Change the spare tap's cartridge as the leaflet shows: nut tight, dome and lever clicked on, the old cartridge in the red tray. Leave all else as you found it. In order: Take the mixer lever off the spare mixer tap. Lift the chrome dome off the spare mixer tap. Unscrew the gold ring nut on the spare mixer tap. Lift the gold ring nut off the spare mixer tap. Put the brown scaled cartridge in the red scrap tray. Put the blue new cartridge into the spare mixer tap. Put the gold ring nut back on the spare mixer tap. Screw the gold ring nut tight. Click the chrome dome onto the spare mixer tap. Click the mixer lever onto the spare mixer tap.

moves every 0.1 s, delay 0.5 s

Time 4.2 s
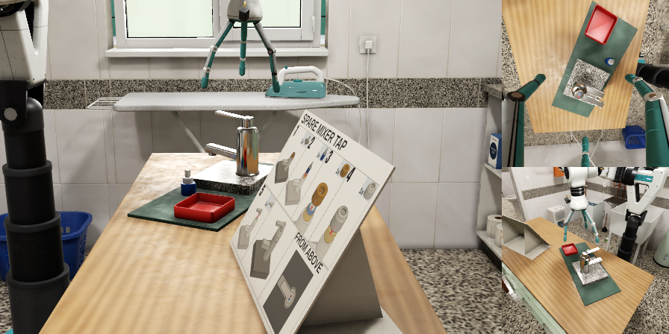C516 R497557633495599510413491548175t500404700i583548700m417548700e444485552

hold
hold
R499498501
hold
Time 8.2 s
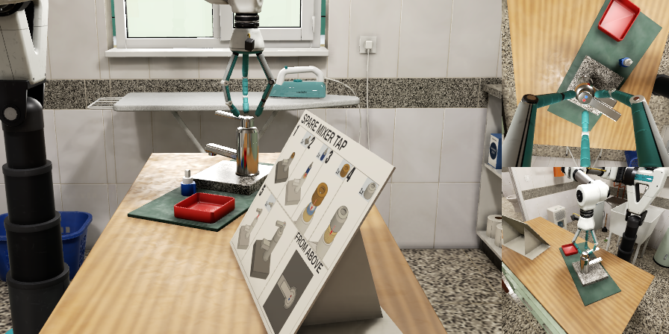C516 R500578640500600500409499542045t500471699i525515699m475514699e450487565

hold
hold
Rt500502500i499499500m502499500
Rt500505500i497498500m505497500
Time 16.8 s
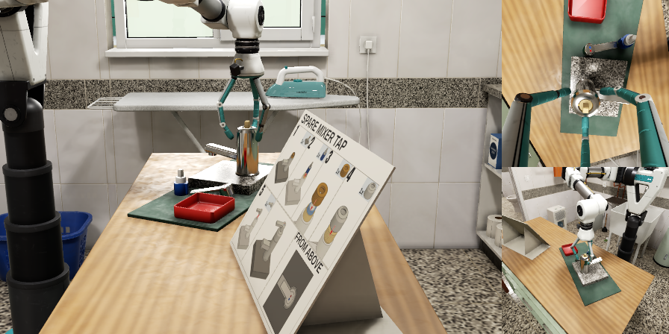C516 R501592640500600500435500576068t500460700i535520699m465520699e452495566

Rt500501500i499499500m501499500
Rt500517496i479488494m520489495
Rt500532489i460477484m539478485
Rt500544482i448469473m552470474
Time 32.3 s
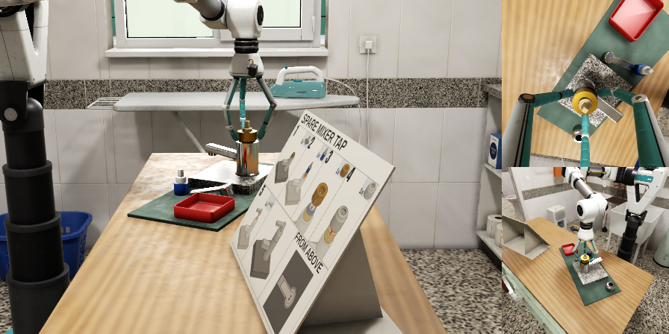C516 R500592640500600500409500541055t500466699i530517700m470517700e451491567

R499499501500575500500e500493503
R498499501500576500500
R498498501499576500500e500492504
R499499501500576500500
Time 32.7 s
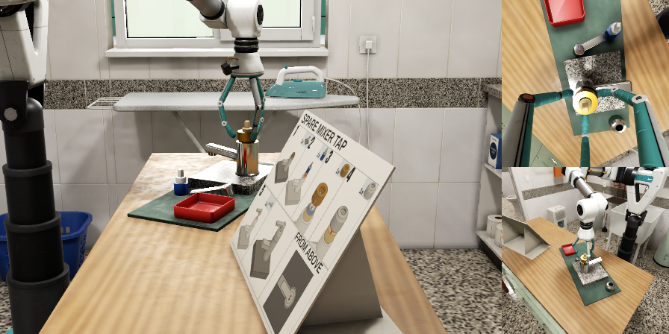C516 R500592640500600500467500594055t500466699i529517700m470517700e451490567

R499499501500576500500e500492504
R499499501500576500500
R499499501500575500500
R499499501500575500500e500493504
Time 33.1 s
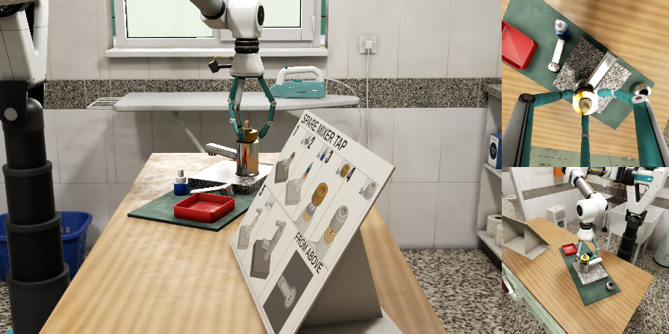C516 R500592640500600500545500589055t500466699i529517700m470517700e452488568

R499499501500575500500
R499499501500576500500e500489507
R498499501500576500500
R499498502500576500500
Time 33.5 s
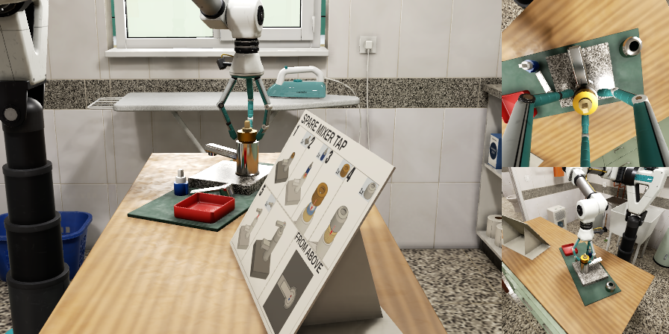C516 R500592640500600500596500529055t500466699i529517700m470517700e451485569

R499499501500576500500e499488507
R499498501500572500500
R499498501500553500500
R498499501499531500500
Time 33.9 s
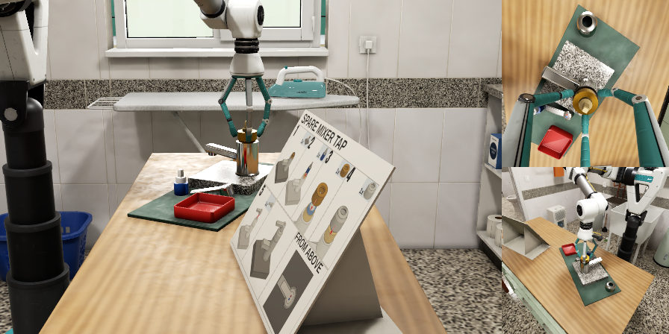C516 R500592640500600500587500451055t500466699i529517700m470517700e451483571

hold
hold
hold
hold
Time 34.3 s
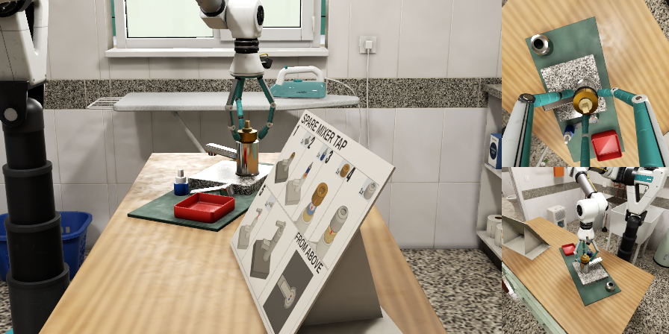C516 R500592640500600501524501403055t500466699i529517700m470517700e451479573

Rt500502501i497498500m503499500
Rt500504501i495497500m505497500
Rt500505500
Rt500506500i495497500m505497500
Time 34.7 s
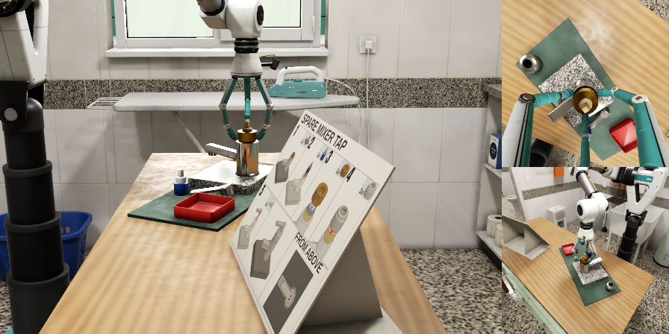C516 R500592640500600500498500400055t500466699i529517700m470517700e451477574

Rt500501500i500499500m505497500
Rt500504499i495497499m505497499
R499499501t500512496i485491495m514492495
Rt500519494i476486492m522487492
R499499501500497500500t500521494i474485491m525486491
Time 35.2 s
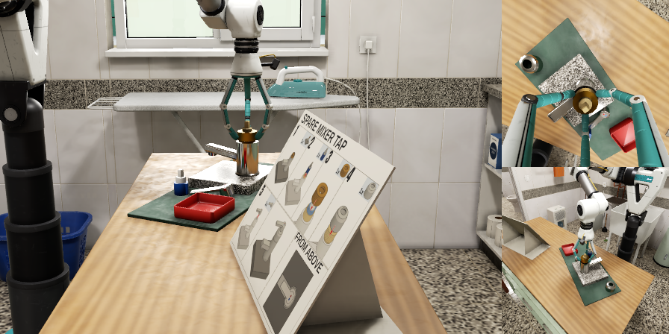C516 R500592640500600500498500400048t500470700i526515700m474515700e451477574

R499498501500478500500
R499498501500455500500t500519495e501510494
R499498501501437500500i475484491
R499498501501428500500e501513492
R499498501500425500500
R499498501500424500500e500509494
R499498502500423500500
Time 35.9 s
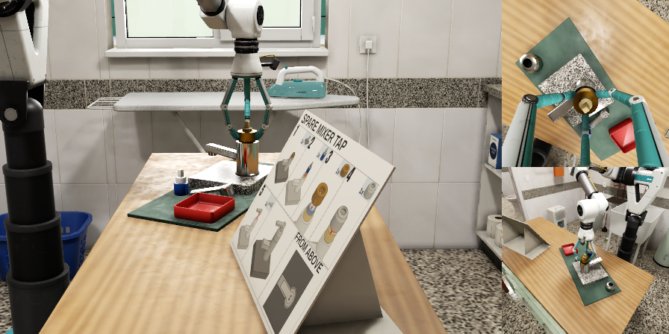C516 R500592640500600500502500400043t500472699i524515699m476513700e451478574

R499498502500423500500
R499498502500423500500e500511494
R499498501500424500500
R498498502500424500500e500508496
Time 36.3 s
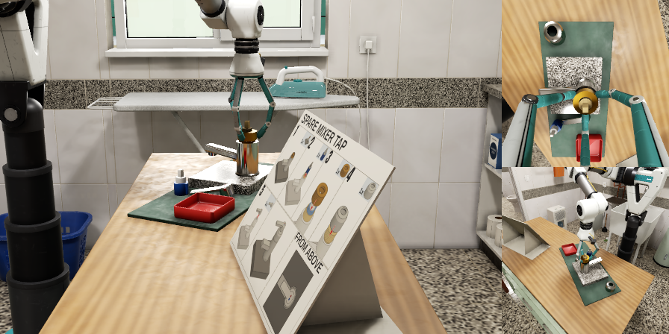C516 R500592640500600500566500425043t500472699i524515699m476513700e451481572

R498498502500424500500
R498498501500423500500e501509497
R498498501500423500500i477483491m526487491
R498498501500423500500e500508496
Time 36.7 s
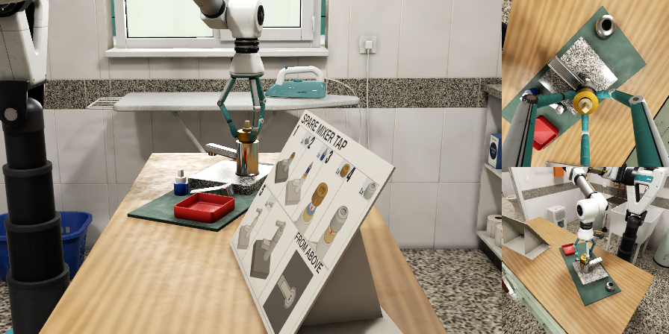C516 R500592640500600500600500497043t500472699i524515699m476513700e451485570

R498498501500424500500
R498498502500424500500e500506498
R498498502499424500500
R498498501499423500500e501506500
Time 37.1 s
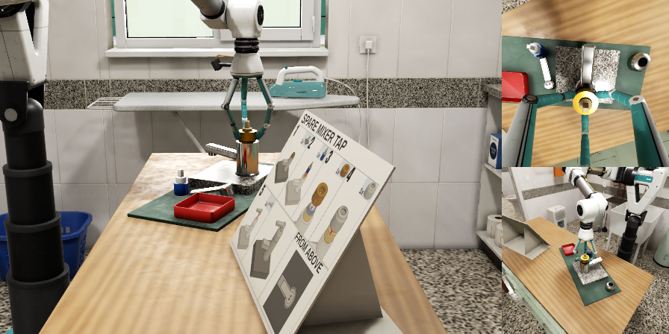C516 R500592640500600500571500571043t500472699i524515699m476513700e451487569

R498498501499423500500
R498498501500423500500e500505498
R498498501500423500500
R498498501500423500500e500503499
